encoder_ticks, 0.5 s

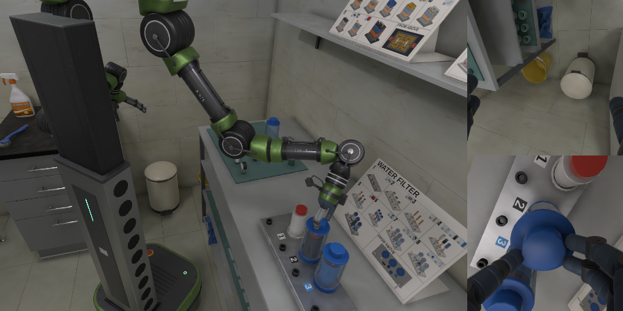R joints 81 31 71 -39 -113 -84, 104 -763 215, 3 4 -100, 98 -18 2, 39, tips 0 -30 145, 12 28 146, -12 24 146. L joints 6 -32 144 -23 -109 -64, 300 254 237, 41 -17 -90, -51 78 -37, 126, tips 0 75 145, 12 -74 147, -12 -74 147. Torso joints 828. Base. Camera -601 -806 883, 74 38 -56, 48 -87 4
2972,2399,2857,1603,763,1095,39,0,-30,145,12,28,146,-12,24,146,2119,1686,3683,1787,811,1323,126,0,75,145,12,-74,147,-12,-74,147,828,0,0,2048

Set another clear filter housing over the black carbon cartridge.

2971,2275,3051,1701,1089,541,50,0,-35,145,12,32,146,-12,32,146,2119,1685,3683,1787,811,1323,126,0,75,145,12,-74,147,-12,-74,147,828,0,0,2048
